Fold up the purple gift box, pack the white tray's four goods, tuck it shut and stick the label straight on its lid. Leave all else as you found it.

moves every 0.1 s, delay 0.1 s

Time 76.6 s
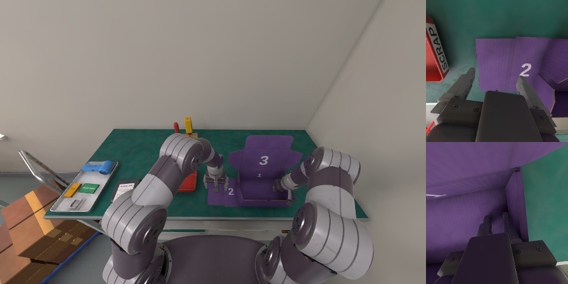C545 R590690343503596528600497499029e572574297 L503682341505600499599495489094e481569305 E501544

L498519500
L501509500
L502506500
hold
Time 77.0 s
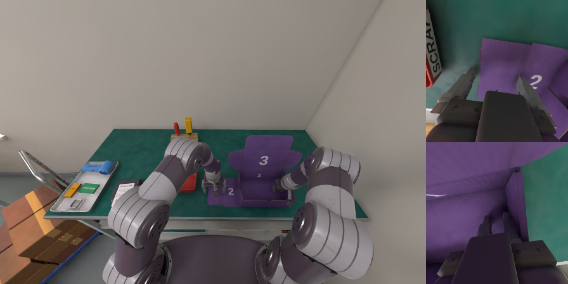C545 R590690343503596528600497499029e572574297 L501690341505600500600495498094e481575308 E501544

hold
L505502499500500499500
L508500497500499499500
L511500497
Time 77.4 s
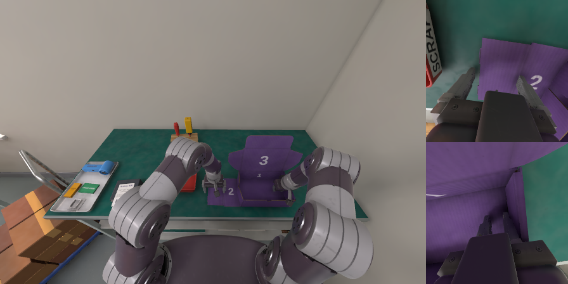C545 R590690343503596528600497499029e573574298 L502690341504600500600496498094e482575308 E501544

L510500498
L506499500
L504498501
L504494501
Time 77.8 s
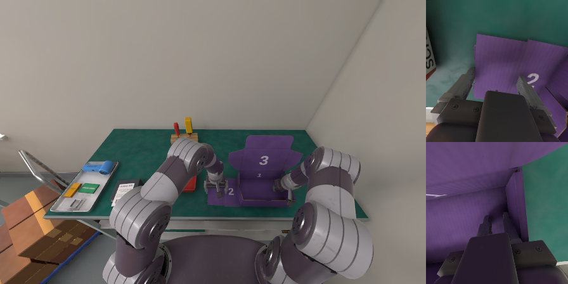C545 R590690343503596528600497500029e573574297 L504690340504600500600496499094e483575308 E501544

L505489501
L507483501
L509479501
L513477500
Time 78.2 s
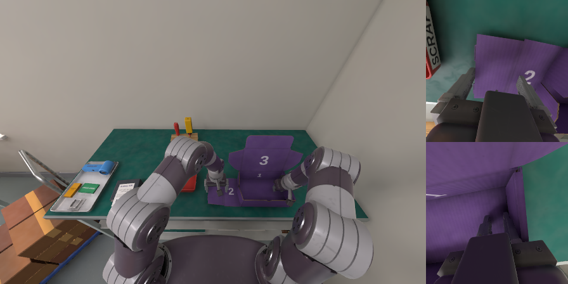C545 R591690343503596528600497499029e573574297 L505685340504600500600496499094e483572306 E501544

L517477500
L519479500
L517484500
L500501501
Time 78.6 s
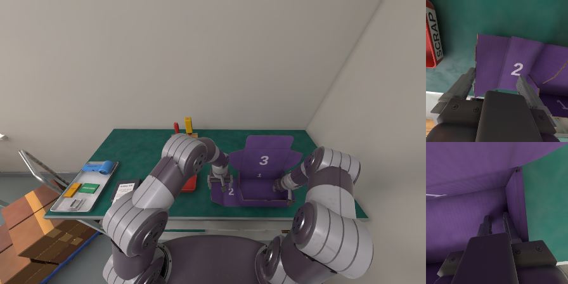C545 R590690343503596528600497500029e573574298 L509676340504600500600496499094e483567303 E501544

L482519501
L478531501
L486532501
L494525500
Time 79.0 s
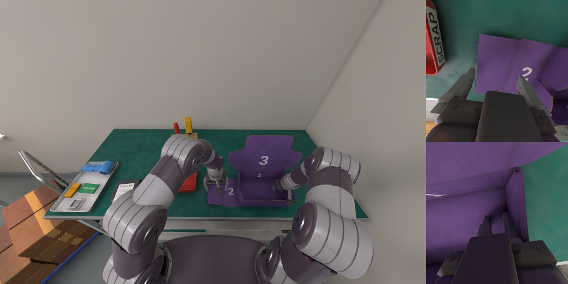C545 R590690343503596528600497500029e573573297 L503684340505600500600495499094e481569305 E501544

R501508502502500503500 L499515500
L501507500
hold
hold
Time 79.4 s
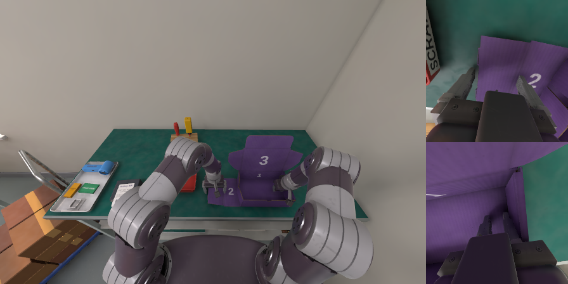C545 R590690343503596528600497500029e572573297 L502690340505600500600495499094e482574308 E501544

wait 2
L502500500
L503500500
hold
L502500500
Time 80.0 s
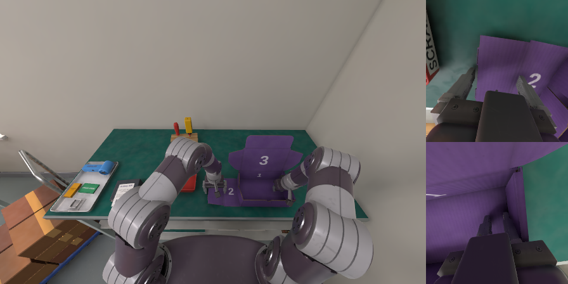C545 R590690343503596528600497500029e572573297 L503690340505600500600495499094e482574308 E501544

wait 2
L504500500
L508498500
L508493500
L506488500
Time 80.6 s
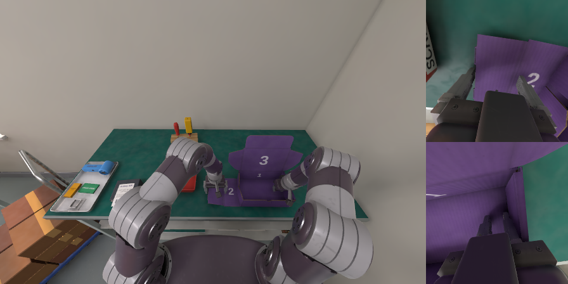C545 R590690343503596528600497500029e572573297 L504689340505600500600495499094e483574307 E501544

L507482500
L511478500
L515478500
L517481500
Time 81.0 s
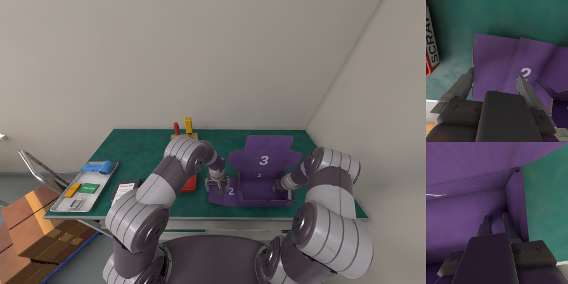C545 R590690343503596528600497500029e573574298 L506682340505600500600495499094e483570305 E501544

L520483500
L521486500
L515493500
L507498501500500499500
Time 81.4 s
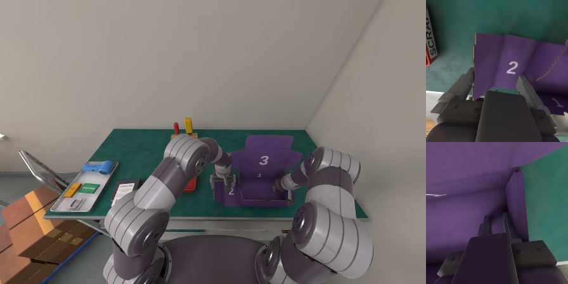C545 R590690343503596528600497500029e573574298 L513675340504600500600496499094e485567302 E501544

hold
R500508502 L502501501
hold
L502501501500500500460
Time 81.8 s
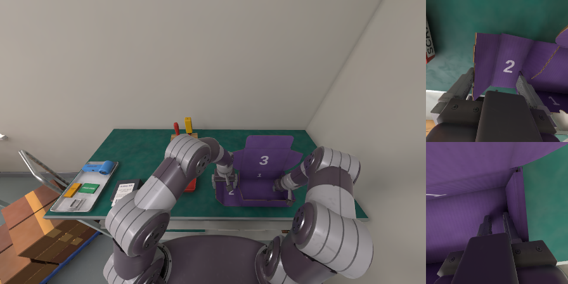C545 R590690343503596528600497500029e573574298 L514674340505600500600495499094e485567302 E501544

L502501501500500500460
L503501501500500499460
L502501500500500499460
L501500500500500500460
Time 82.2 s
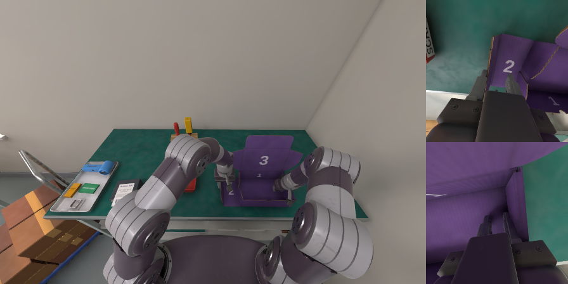C545 R590690343503596528600497500029e572573298 L514674340505600500600495499043e485567302 E501544

L502500500500500500486
hold
hold
L507496500500500498500
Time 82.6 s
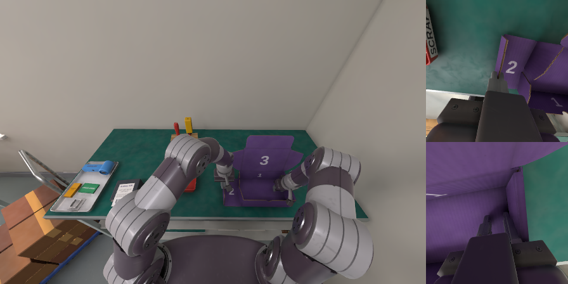C545 R591690343503596528600497500029e573574297 L513675340503600500600497499002e486567302 E501544

L506485500500500501500
L508475500500500502500
L514469500
L521468500
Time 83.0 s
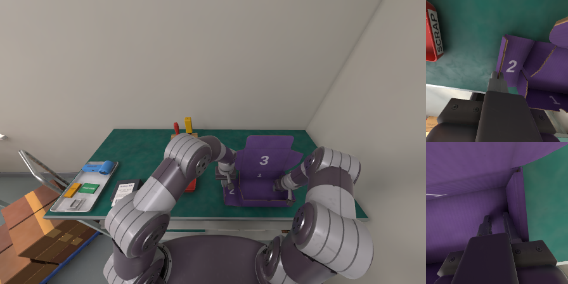C545 R590690343503596528600497500029e572574297 L514669340499600500600501499002e485564300 E501544

L529470500
L535474500
L539481500
L535488500
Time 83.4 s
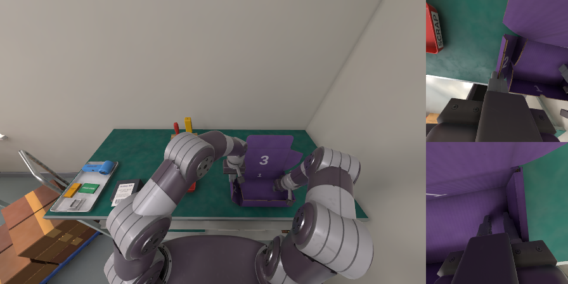C545 R590690343503596528600497500029e572574297 L524657340499600500600501499002e488562297 E501544

L521495500
hold
hold
hold
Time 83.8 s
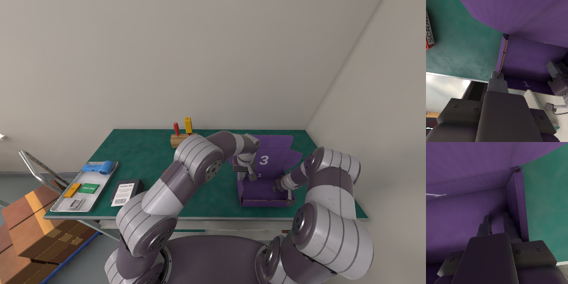C545 R590690343503596528600497500029e572574297 L532653340499600499600501499002e492563296 E501544

L516501502503501499528
L530503502505501499500
L536506502505500499500
L536510503505500500500
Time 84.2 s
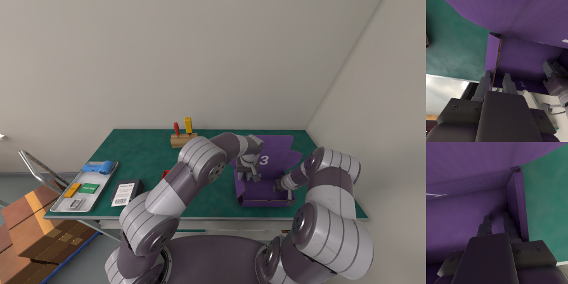C545 R590690343503596528600497500029e572574297 L538654340500600502600500499030e495565296 E501544

L533517503505500500500
L527524502505500499500
L519529502504500499500
L513532502504500499500
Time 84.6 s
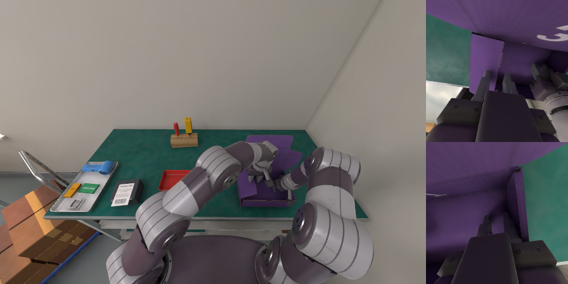C545 R590690343503596528600497500029e572573297 L551660341500600509600500499030e504574297 E501544

L509531502
L507527501502500500500
L504517501
L502507501
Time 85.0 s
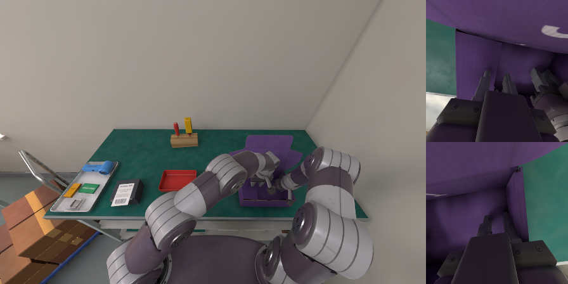C545 R590690343503596528600497500029e572573297 L555672342500599513600500499030e508582298 E501544

hold
hold
L496509502502500499500
L491517503504500499500
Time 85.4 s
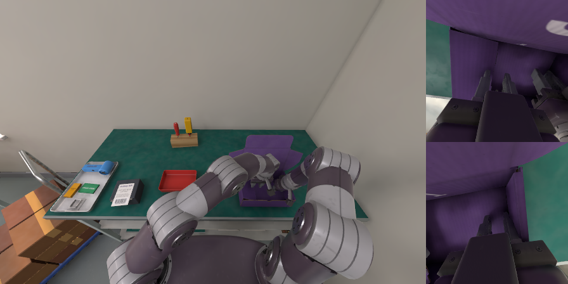C545 R590690343503596528600497500029e572574297 L556674342500599514600500499030e509583298 E501544

L488519504505500500500
L486516504505500500500
L484514504506500500500
L483511504507500500500
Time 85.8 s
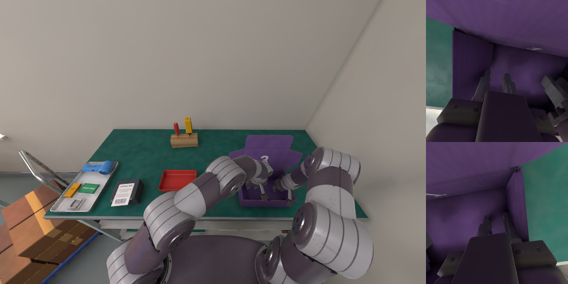C545 R590690343503596528600497500029e572573298 L550682343501598521600499499030e508584298 E501544

L484509504506501500500
L485508504504501501500
L488507503502500501500
L490507503
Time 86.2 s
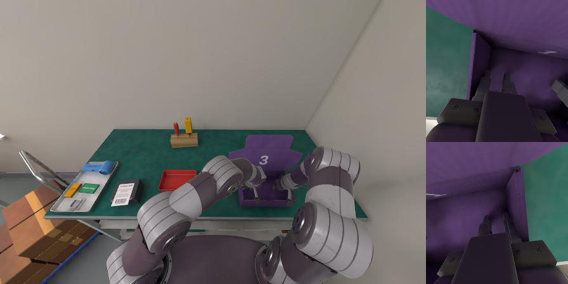C545 R590690343503596528600497500029e572574298 L545684345502596529600499498028e505582297 E501544

L492506502
L494505502500500501500
hold
hold
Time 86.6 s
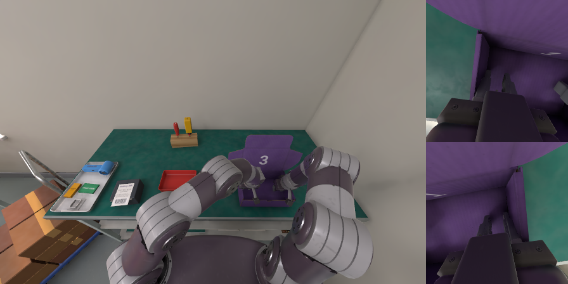C545 R590690343503596528600497500029e572573298 L544685345501596530600499499028e505582297 E501544

L495504501
L495505501
L495508501
L495511501
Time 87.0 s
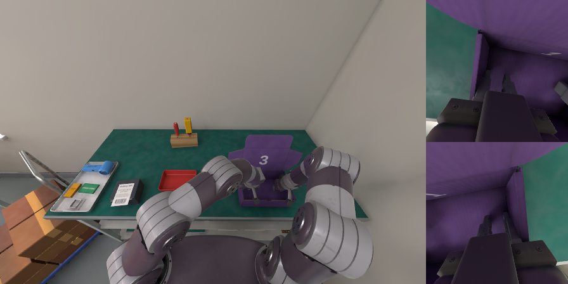C545 R590690343503596528600497500029e571573298 L544685345501595530600499499028e505582297 E501544

L494514501
L494514501
L494515500
L494516500
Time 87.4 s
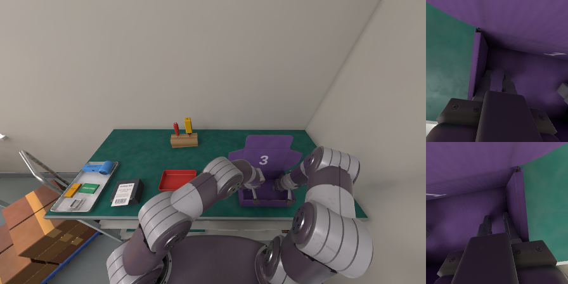C545 R590690343503596528600497500029e572574298 L544687345500596530600500499028e505584298 E501544

hold
L495513501
hold
hold
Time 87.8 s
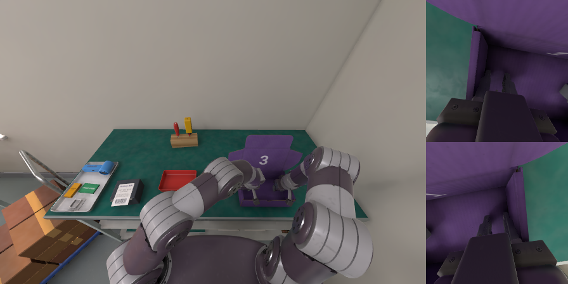C545 R590690343503596528600497500029e572574298 L544688345499596528600501499029e506585298 E501544

R499502501 L498505501
R498498500 L499499501
R494497500 L495497501
R486497501 L486497501
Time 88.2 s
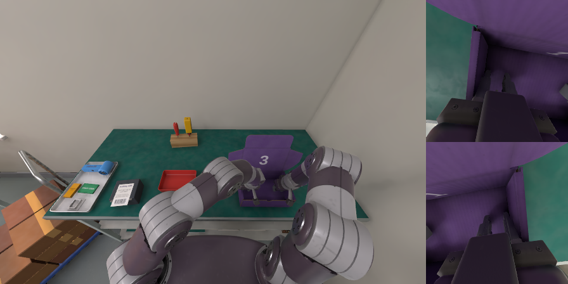C545 R589689342502596528600498500029e571573296 L543687344500596528600501499029e505584297 E501544

R473498501 L472499500
R463499501 L462500501
R453501500 L452501500
R448500501 L447501501e475485505
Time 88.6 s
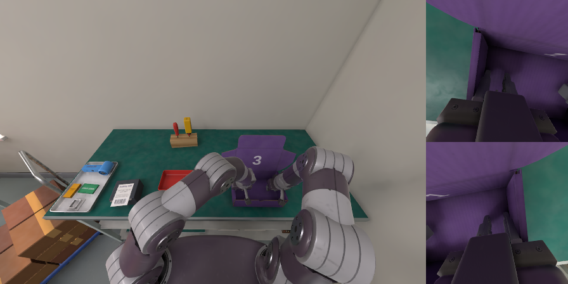C545 R578689342501596529600499499029e565572296 L532687345500596529600500499029e500580297 E501544

R445500501 L445501500e473486505
R445500501 L445501500e471489504
R446500500 L446501500e471492503
R448500500 L448501500e471494502
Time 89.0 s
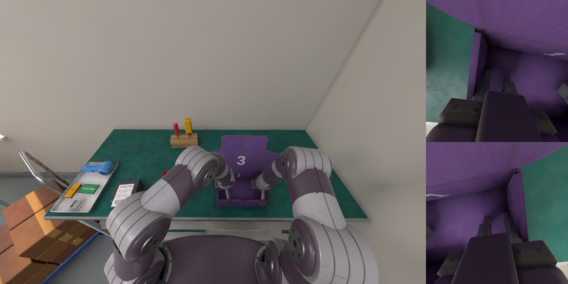C545 R557689343502596529600498499030e553571296 L511688345501596529600500498029e489575299 E501544

R453500500500499502500 L453501500e473496501
R459500500e488501500 L460501500e476497501
R468501500e483503500 L467502500e481500500
R477501500e489503500 L477502500e486501500
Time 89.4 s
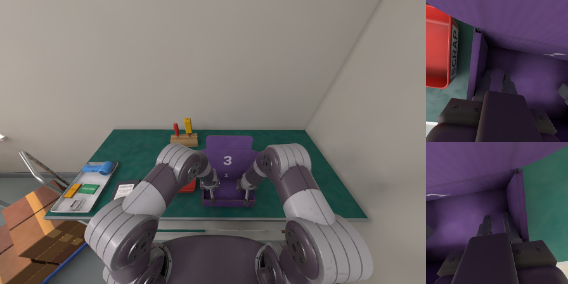C545 R539689342501596529600499499030e542570298 L493688345500596529600500499029e478572299 E501544

R485502500e493503500 Le493503500
R491502500e497504499 L496502501
R493499501e498500499 L501500501e498503499
R492496500 L503496501
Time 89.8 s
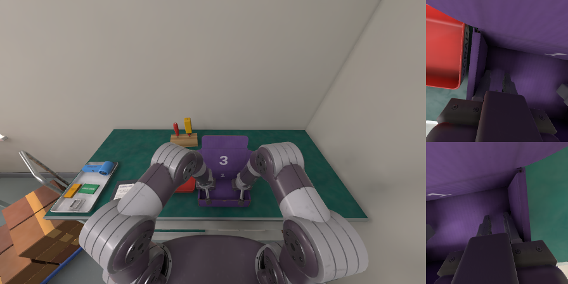C545 R535690343501596529600499500030e539570299 L490688345500596529600501499029e475572299 E501544

R493496500501500501500 L503495501
L502497500
hold
L501499500
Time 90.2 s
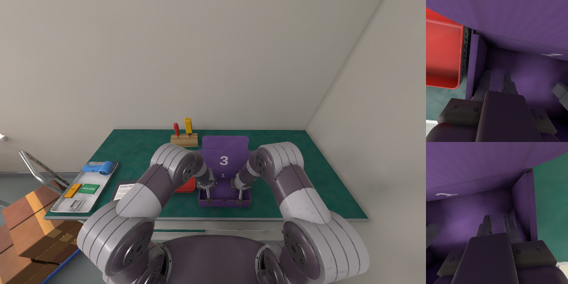C545 R533689343500596529600500500030e538569298 L491687345501596529600500499030e476572298 E501544

hold
R499496500e500497500 L500496500e500497500
R499489499e500490500 L500490499e500491500
R500482499e500483501 L500483499e500484500
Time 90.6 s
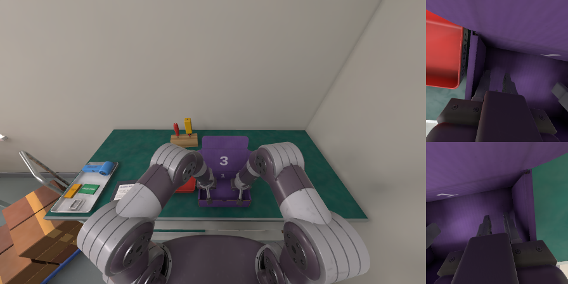C545 R533688343500596529600500500030e538570298 L491687345501596529600500499030e475572298 E501544

R500477499e500478501 L500477499e500478500
R500473499e500474501 L499472499e500473500
R500471500e500472501 L499471500e500472500
R500473500e500474501 L500474500e500475501
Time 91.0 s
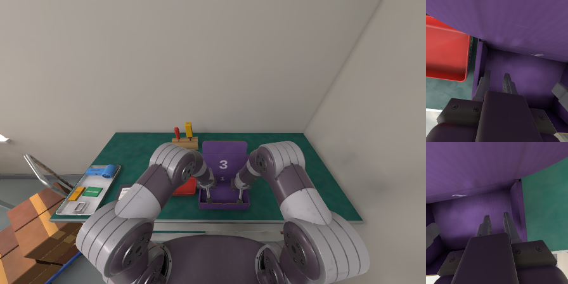C545 R533687343500596529600500500030e538570298 L491686345501596529600500499030e475572298 E501544

R500477499e500478501 L500477499e500478501
R499478499e500479500 L500478499e500479500
R499479499e500480500 L500478499e500479500
R500479499e500480501 L500479499e500480501
